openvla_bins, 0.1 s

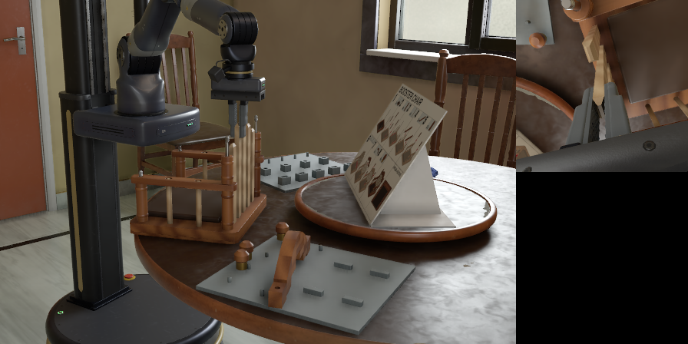R -44 -89 1452, -1 96 27, -97 -8 24, 9. Base. Camera 535, 1 -96 -27

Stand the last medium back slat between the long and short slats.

128 131 129 128 128 128 0 128 128 128
